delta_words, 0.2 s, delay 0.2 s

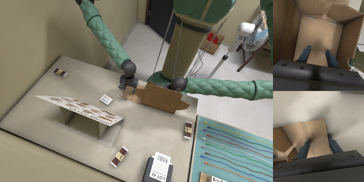R -2 820 530, 5 100 -2, -95 5 31, 62. L 197 824 471, -32 94 11, 31 0 95, 51. Base. Camera 1641, 4 84 53, 100 -5 0

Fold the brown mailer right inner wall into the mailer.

R right 14 up 32 near 5 tipaway 0 close 1 L left 1 down 9 away 1 tipaway 0 B500500500
